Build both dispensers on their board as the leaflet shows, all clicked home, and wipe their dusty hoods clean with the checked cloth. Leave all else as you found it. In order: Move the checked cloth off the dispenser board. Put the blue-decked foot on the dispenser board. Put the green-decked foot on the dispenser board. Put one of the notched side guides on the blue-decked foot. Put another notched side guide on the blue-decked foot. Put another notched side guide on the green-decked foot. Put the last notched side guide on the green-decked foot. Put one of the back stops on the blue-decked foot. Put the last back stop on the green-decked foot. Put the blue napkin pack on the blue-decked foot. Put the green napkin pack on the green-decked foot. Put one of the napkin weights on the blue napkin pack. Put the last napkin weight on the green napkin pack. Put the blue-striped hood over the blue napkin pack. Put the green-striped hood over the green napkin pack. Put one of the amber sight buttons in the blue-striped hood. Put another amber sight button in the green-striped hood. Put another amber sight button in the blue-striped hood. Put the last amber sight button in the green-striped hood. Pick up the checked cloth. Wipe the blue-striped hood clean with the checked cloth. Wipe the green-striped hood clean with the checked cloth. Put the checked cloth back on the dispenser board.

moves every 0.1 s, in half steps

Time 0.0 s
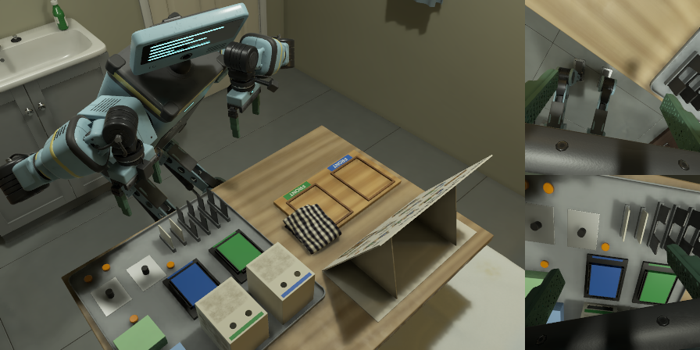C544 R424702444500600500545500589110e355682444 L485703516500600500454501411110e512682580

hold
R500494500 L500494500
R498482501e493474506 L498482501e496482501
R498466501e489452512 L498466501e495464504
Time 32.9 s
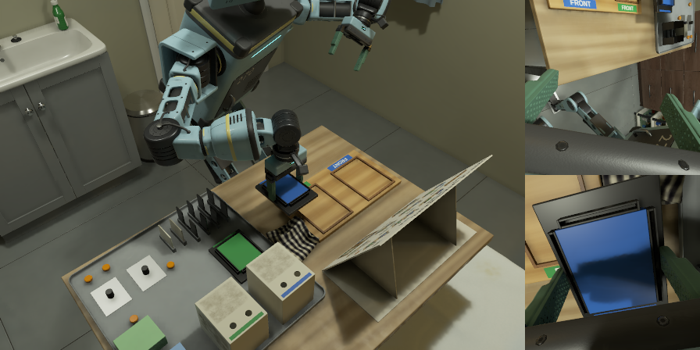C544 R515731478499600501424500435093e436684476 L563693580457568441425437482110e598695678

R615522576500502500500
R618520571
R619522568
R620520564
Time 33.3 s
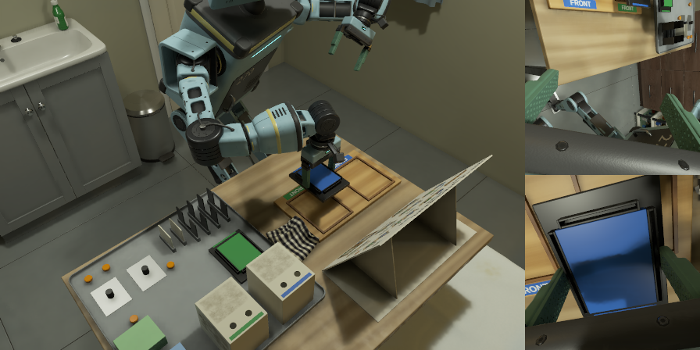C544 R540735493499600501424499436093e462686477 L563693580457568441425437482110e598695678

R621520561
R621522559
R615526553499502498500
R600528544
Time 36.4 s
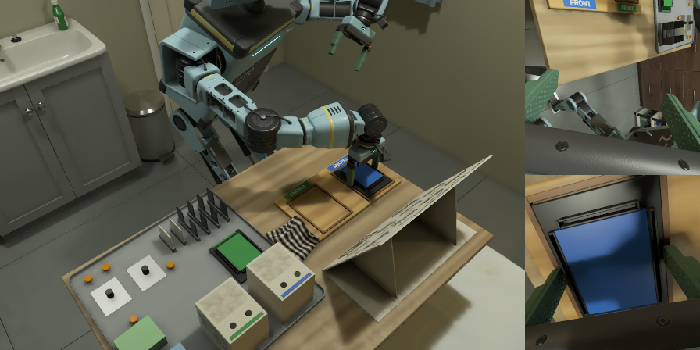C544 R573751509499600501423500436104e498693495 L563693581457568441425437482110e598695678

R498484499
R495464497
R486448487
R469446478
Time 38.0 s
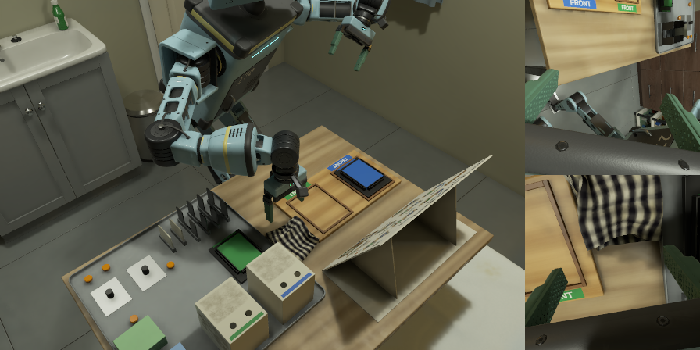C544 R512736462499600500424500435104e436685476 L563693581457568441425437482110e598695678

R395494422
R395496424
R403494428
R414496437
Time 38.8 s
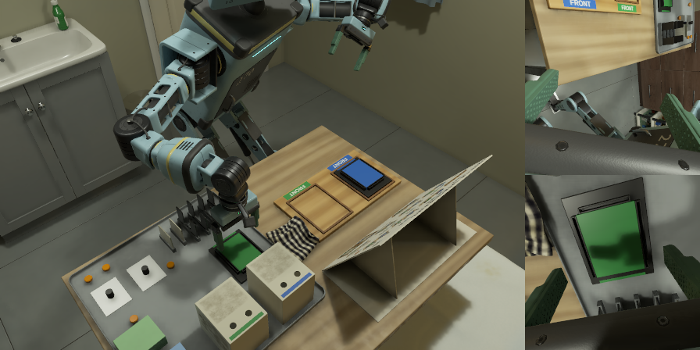C544 R480734438499600501425500434104e416683481 L563693581457568441425437482110e598695678

hold
hold
R500516500500498500500
R500534500
R500548500
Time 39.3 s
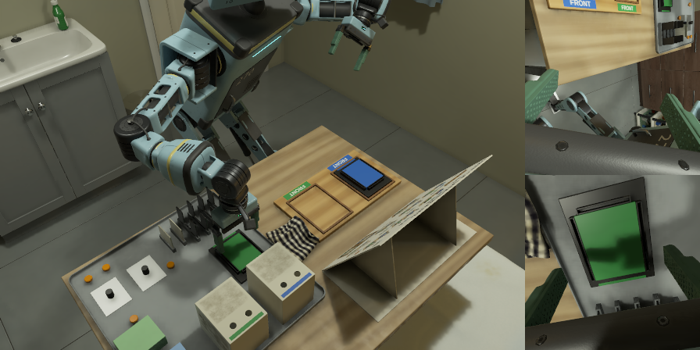C544 R480737438499600501425500433104e416684481 L563693581457568441425437482110e598695678

R498556501
R498556501
R500550500
R500538500
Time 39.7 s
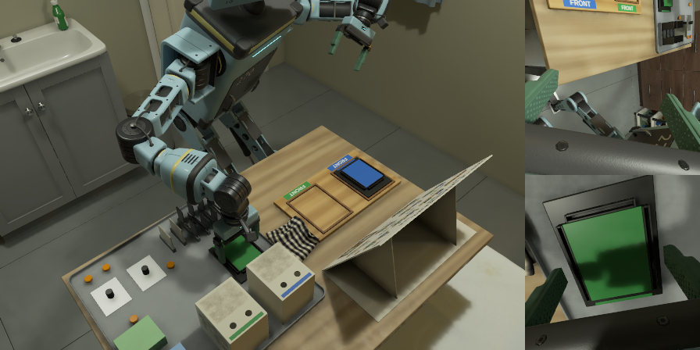C544 R480749438499600501425500433104e416686481 L563693581457568441425437482110e598695678

R500526500498500501500
R500514500
R500508500
hold
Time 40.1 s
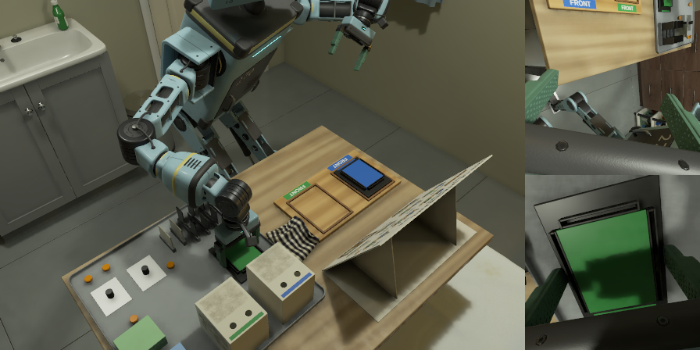C544 R480753438499600500425499434104e417687481 L563693581457568441425437482110e598695678

hold
R500500500500500500478
hold
hold
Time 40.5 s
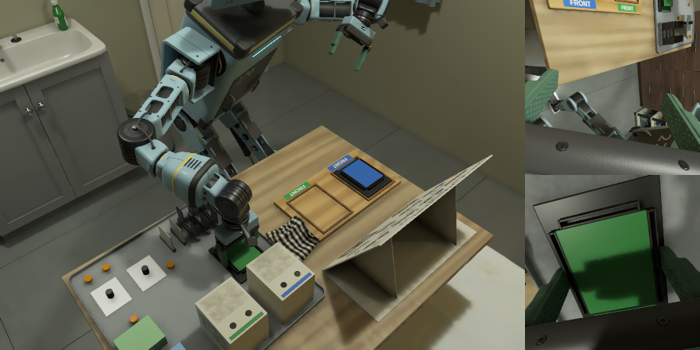C544 R480753438499600500425499434093e417687481 L563693581457568441425437482110e598695678

hold
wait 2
R501480504
R505456509
R513428525e490480503
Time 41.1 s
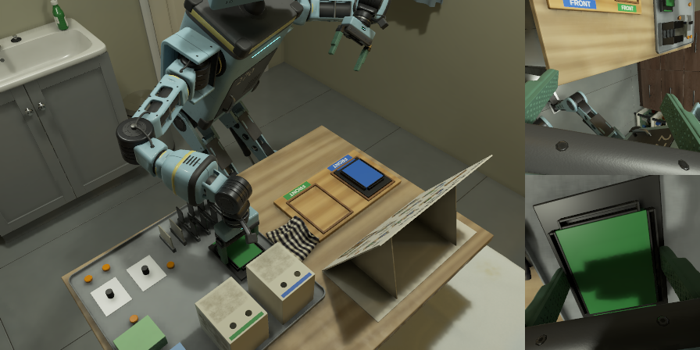C544 R480749439499600500425499433093e416686481 L563693580457568441425437482110e598695678

R525410545e492476502
R539408566
R551424583502502499500
R568452595
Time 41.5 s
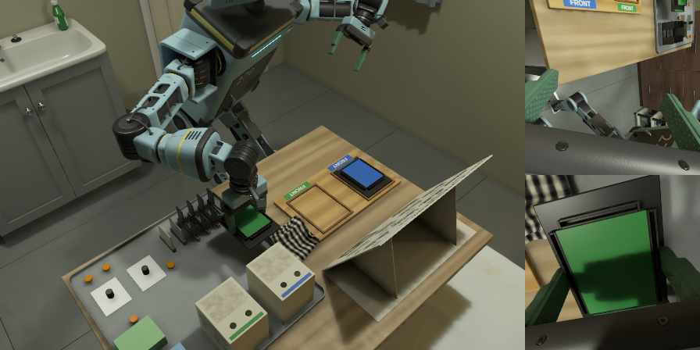C544 R487731452499600499425499434093e416682481 L563693581457568441425437482110e598695678

R584478599
R598506591
R609524575502502501500e596510479
R620534555e612510483
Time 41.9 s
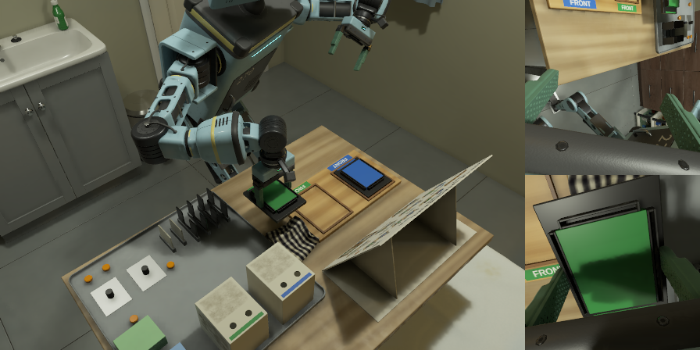C544 R507731471499600500424499435093e431684477 L563693581457568441425437482110e598695678

R624538540500502500500
R616544527
R599546518
R569544509
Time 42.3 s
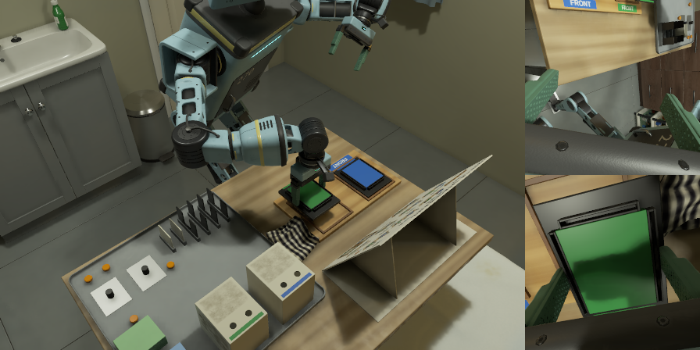C544 R531740478498600501424499435093e455687476 L563693580457568441425437482110e598695678

R540536503
R516520499
hold
hold
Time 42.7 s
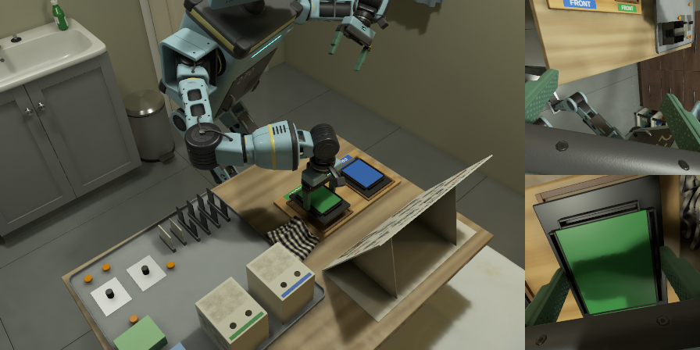C544 R537745479499600500424499435093e460690477 L563693580457568441425437482110e598695678

hold
R501508498499502498500
R501516496
R499520496
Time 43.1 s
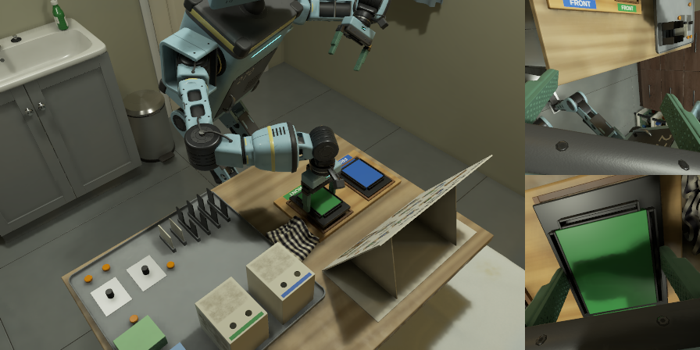C544 R537747478500600500423500436093e460690477 L563693580457568441425437482110e598695678

R499520498
R500516500
R501514502
R500512500
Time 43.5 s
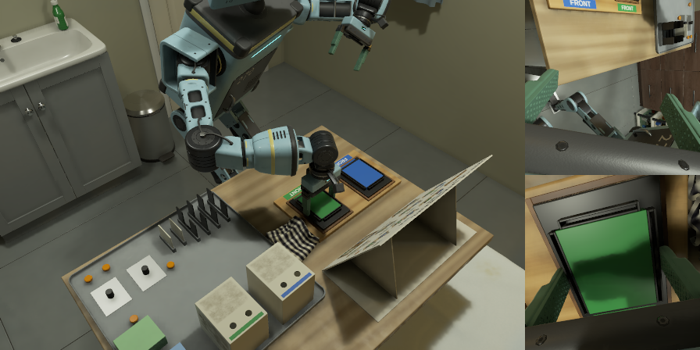C544 R537750478500600500423500436093e460692477 L563693581457568441425437482110e598695678

R500510500
R500506500
hold
hold
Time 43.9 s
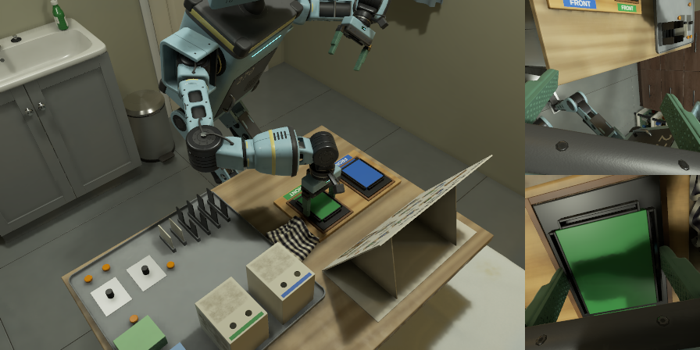C544 R537751478499600500423499436093e460692478 L563693581457568441425437482110e598695678

R500504500500500500514
R500504500500500500511
hold
R500504500
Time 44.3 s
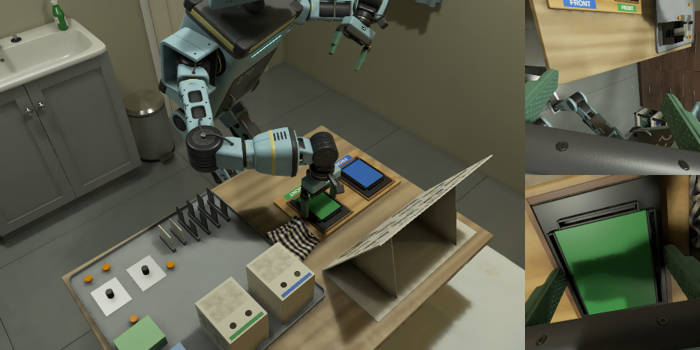C544 R537751478499600500423499436104e460692478 L563693581457568441425437482110e598695678

hold
hold
R498482501500500500500
R494460502
R478440502
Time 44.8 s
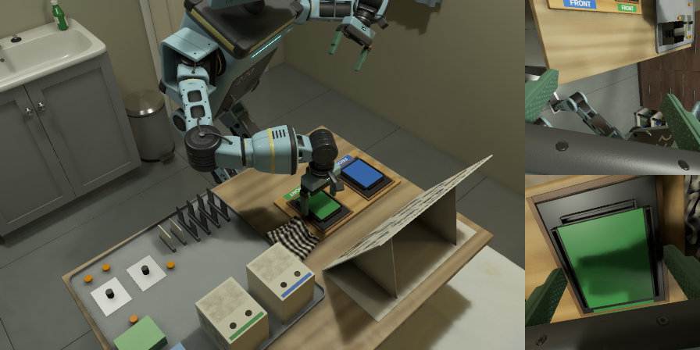C544 R536747478500600500423500436104e459691477 L563693580457568441425437482110e598695678

R454436505500500500469
R419446508e423472491
R389462511500500500460e393476495
R370470512500498500460e370480504
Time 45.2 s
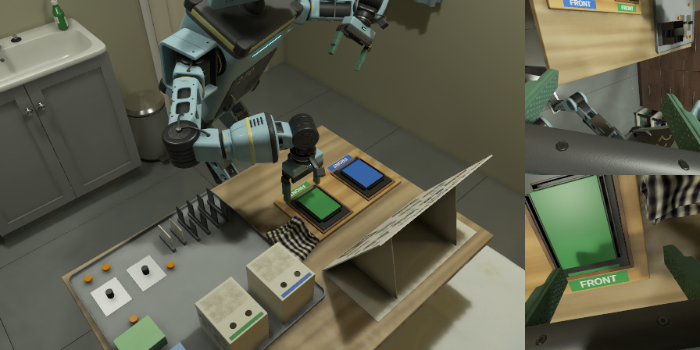C544 R521736480500600499423500436104e444686476 L563693581457568441425437482110e598695678

R365472513502498501460e365484515
R365476515502498501500e365486528
R363482514501498502460e364480541
R361490515501498502460
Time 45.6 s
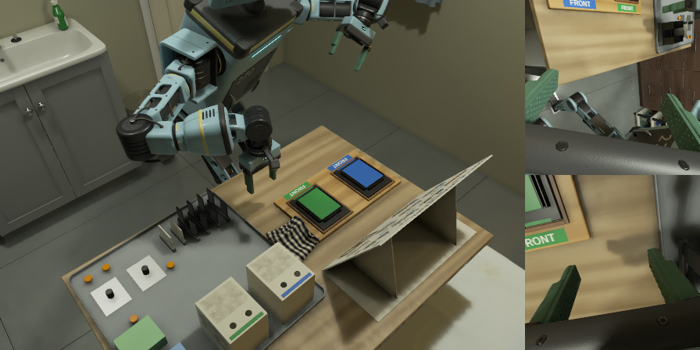C544 R492731482500600499424500435066e415682481 L563693580457568441425437482110e598695678

R365494513502498499460
R371502514502500501473
R383504512501500502500
R411504509
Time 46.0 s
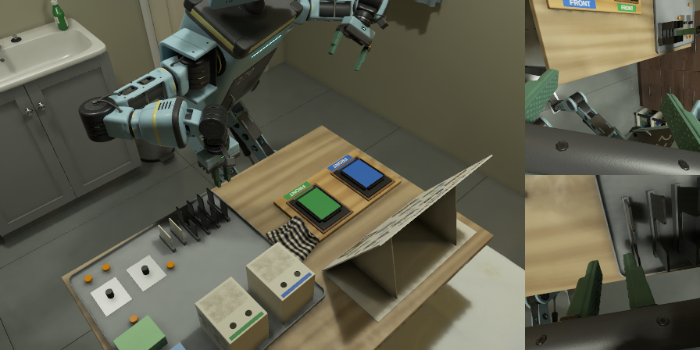C544 R464730485500600499425500434025e388678498 L563693581457568441425437482110e598695678

R443506506
R473506501
R492502500e495508505
Re498506501
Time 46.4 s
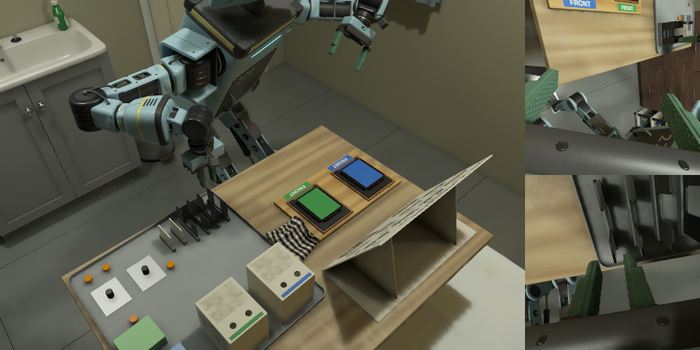C544 R457731486500600500425500434025e382677505 L563693581457568441425437482110e598695678

Le501496504
hold
hold
R500512500
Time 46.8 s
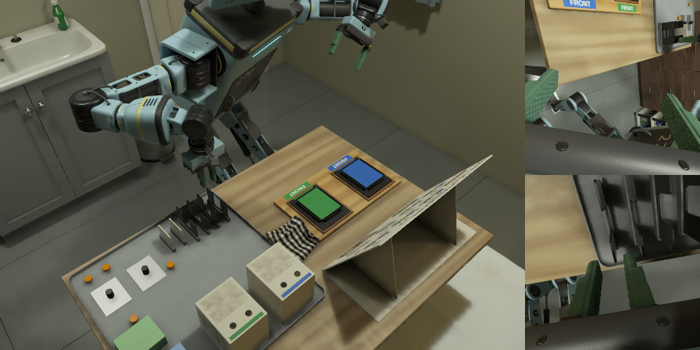C544 R457731486500600500425500434025e382677504 L563693581457568441425437482110e598694679

R498526501
R498538499
R499544498500498500500
R500546500
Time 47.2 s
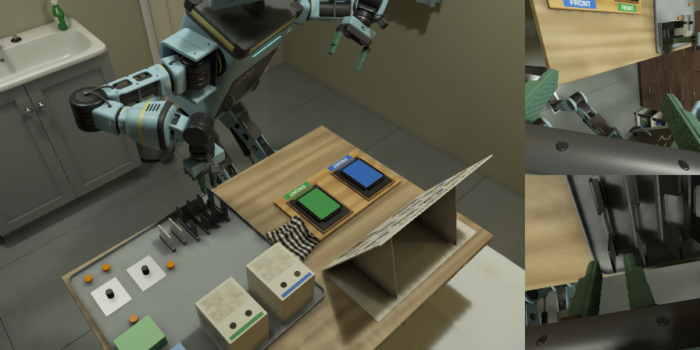C544 R456738486499600500425500434025e382677504 L563693581457568441425437482110e598694679

R500544500
R500534500e499508498
R500520500
R500510500
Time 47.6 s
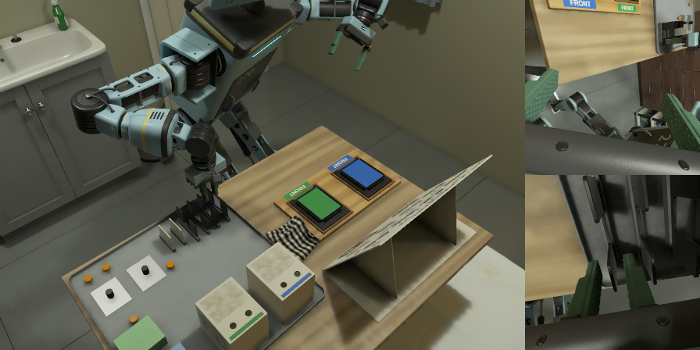C544 R457745486500600500425500433025e383678504 L563693580457568441425437482110e598694679

hold
hold
R500498500500500500476
hold
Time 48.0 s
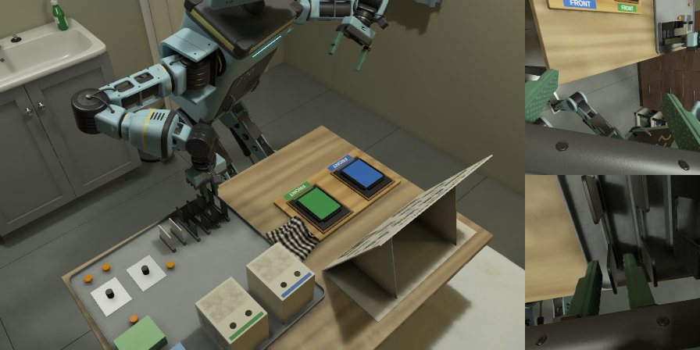C544 R457746486500600500425500433020e383678503 L563693581457568441425437482110e598695679

hold
hold
hold
hold
R502480499
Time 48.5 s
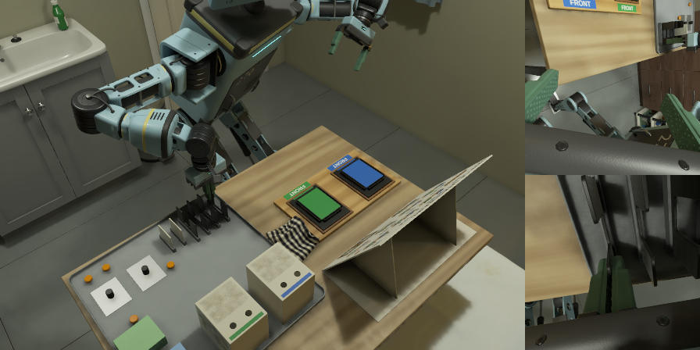C544 R456746486500600500425500433003e383678503 L563693581457568441425437482110e598695679

R506458500
R520444505
R542442509
R575456514500502500500
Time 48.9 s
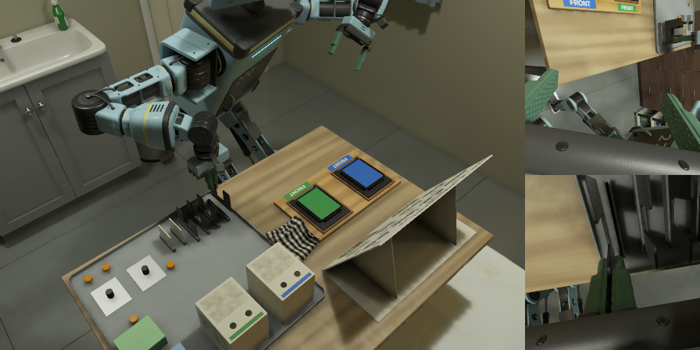C544 R461736487500600500425500433002e385678501 L563693581457568441425437482110e598694679

R605472518499502498500
R625484523
R634488524499500498500
R636492526498502499500e639512432
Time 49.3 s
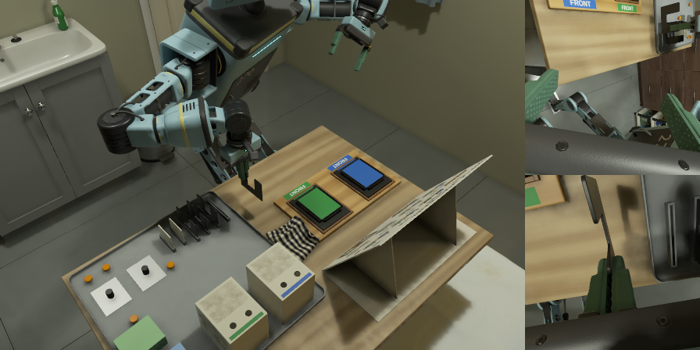C544 R482731491500600500425500434002e409682484 L563693580457568441425437482110e599694679

R636492526497502497500
R634492524
R636496526498500499500
R636498524497502497500
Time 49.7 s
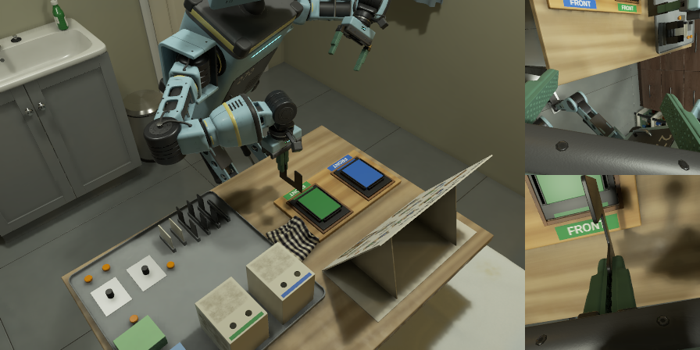C544 R514730497501600498424499435002e440683476 L563693580457568441425437482110e598694679

R636500526
R634500524
R634500524497500497500e629494528
R625504523
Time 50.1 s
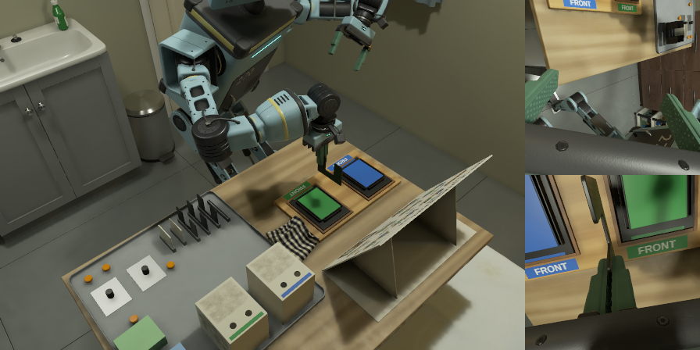C544 R543730502502600497423500436002e470684479 L563693580457568441425437482110e598694679

R612508520497502497500
R583514514
R552518506
R523514500
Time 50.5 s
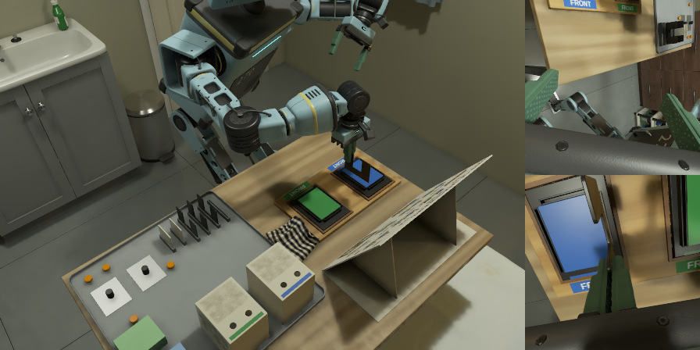C544 R562732506503600496423500436002e486684486 L563693581457568441425437482110e598694679

hold
hold
hold
R500510500498500501500
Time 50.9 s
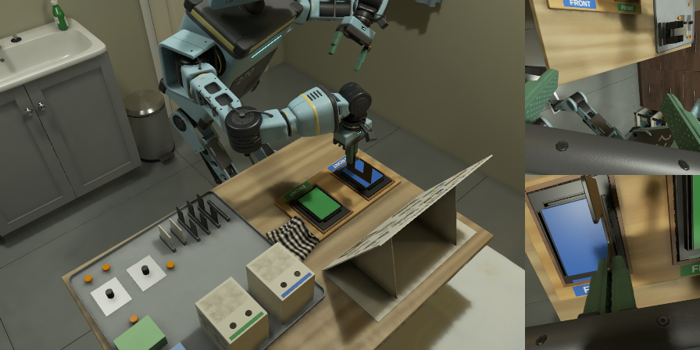C544 R562733506504600496423500436002e487685486 L563693580457568441425437482110e598694679

R499522502498500499500
R499526502
R499522498
R500516500
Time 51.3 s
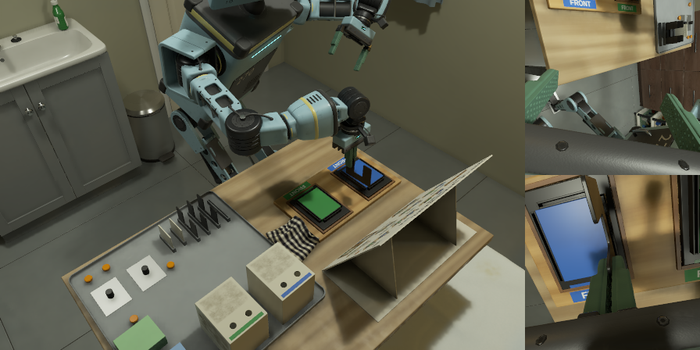C544 R562737506504600495423500436002e486687486 L563693581457568441425437482110e598694679

R499512502
R495506504
R491506507
R488506508
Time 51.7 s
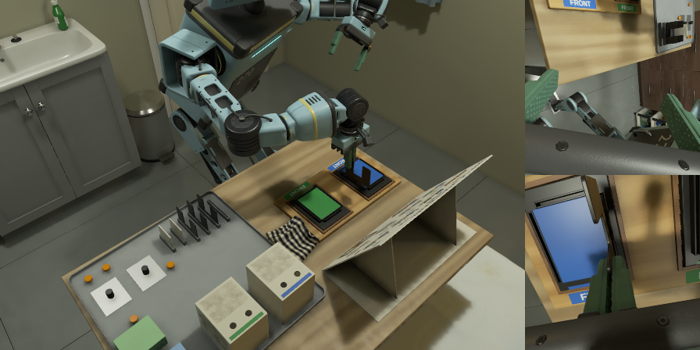C544 R562738506505600494423500436002e485687486 L563693581457568441425437482110e598694679

R485506506
R485506506
R489502505
R491502505
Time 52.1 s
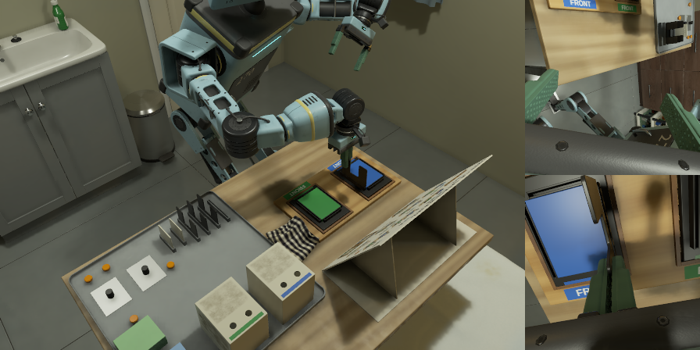C544 R559739508505600495423501436003e484688485 L563693581457568441425437482110e598694679

R493502506
R497502505
R499502504
R502504501503500503500
